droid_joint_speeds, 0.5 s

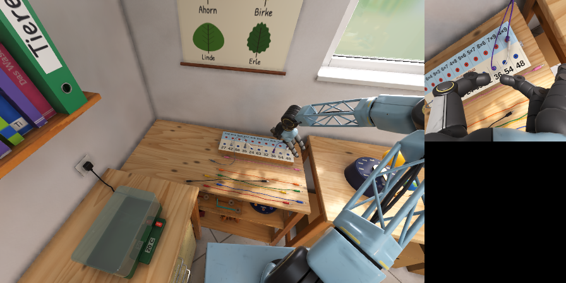R joints 53 54 57 107 94 -43 5, 786 -178 179, 36 -15 -92, -66 -74 -14, 17, tips 0 -21 158, 30 124 157, 0 19 160, -30 122 159. Torso joints 559. Base. Camera 20 207 932, 70 4 -72, 5 -100 0

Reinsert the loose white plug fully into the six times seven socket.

[-0.48, 0.19, -0.45, -0.04, -0.87, -0.60, 0.79, 0.89, 0.000, 0.000, 0.000, 0.000, 0.000, 0.000, 0.000, 0.000, 0.000, 0.000, 0.000, 0.000, 0.002, 0.000, 0.000, 0.000]
